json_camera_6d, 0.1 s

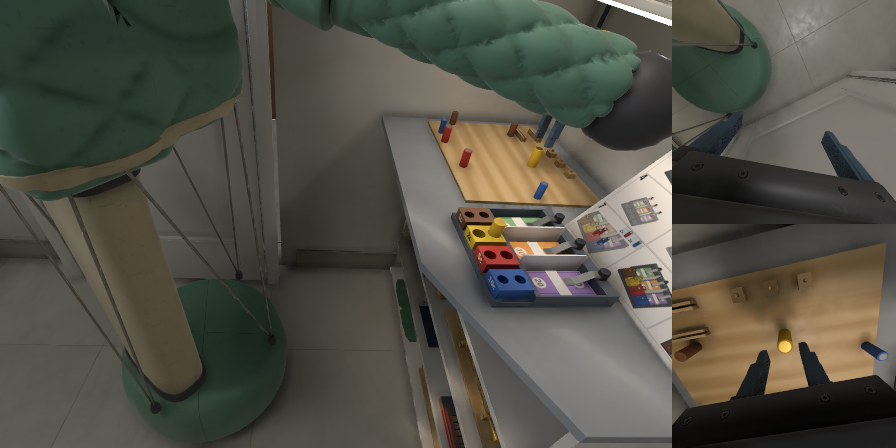R 563 -231 986, -7 75 66, 6 66 -75, 41. L -668 -140 1083, -7 75 65, -77 -46 44, 110. Base. Camera 1306, 7 -75 -65
{"right": {"position": [0.563, -0.231, 0.986], "rotation": [0.996, 0.012, 0.089, 0.059, 0.660, -0.749], "gripper": 0.041}, "left": {"position": [-0.668, -0.140, 1.083], "rotation": [-0.631, 0.473, -0.615, -0.772, -0.458, 0.440], "gripper": 0.110}, "base": [0.000, 0.000, 0.000]}

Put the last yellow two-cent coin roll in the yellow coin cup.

{"right": {"position": [0.563, -0.226, 0.989], "rotation": [0.996, 0.013, 0.089, 0.059, 0.661, -0.748], "gripper": 0.041}, "left": {"position": [-0.668, -0.140, 1.083], "rotation": [-0.631, 0.473, -0.615, -0.772, -0.458, 0.440], "gripper": 0.110}, "base": [0.000, 0.000, 0.000]}
